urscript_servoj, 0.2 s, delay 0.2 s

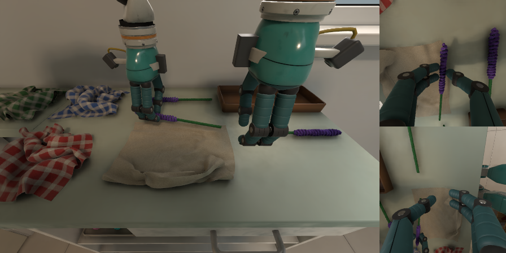R joints 82 49 -79 117 81 -81 -94, 368 -98 888, 1 0 -100, -100 1 -1, 25, tips 0 -22 145, 12 20 147, -12 21 147. L joints 95 38 -100 86 -83 64 51, 475 86 841, -1 0 -100, 97 -24 -1, 12, tips 0 15 145, 12 -14 146, -12 -14 146. Torso joints 486. Base. Head 0 42. Camera 192 0 1049, 74 0 -67, 0 -100 0
servoj([1.4376, 0.8627, -1.3759, 2.0467, 1.4146, -1.4195, -1.6397]) # right
rq_move(205) # right
set_thumb([0.000, -0.022, 0.145]) # right
set_index([0.012, 0.020, 0.147]) # right
set_middle([-0.012, 0.021, 0.147]) # right
servoj([1.6584, 0.6709, -1.7529, 1.5086, -1.4543, 1.1089, 0.8914]) # left
rq_move(231) # left
set_thumb([0.000, 0.015, 0.145]) # left
set_index([0.012, -0.014, 0.146]) # left
set_middle([-0.012, -0.014, 0.146]) # left
set_torso([0.486])
set_base([0.000, 0.000, 0.0000])
set_head([-0.0015, 0.7331])

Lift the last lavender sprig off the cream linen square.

rq_move(206) # right
set_thumb([0.000, -0.021, 0.145]) # right
set_index([0.012, 0.019, 0.147]) # right
set_middle([-0.012, 0.020, 0.146]) # right
servoj([1.6318, 0.5938, -1.7277, 1.2469, -1.3910, 1.1538, 0.8864]) # left
rq_move(255) # left
set_thumb([0.000, 0.012, 0.144]) # left
set_index([0.012, -0.012, 0.145]) # left
set_middle([-0.012, -0.013, 0.146]) # left
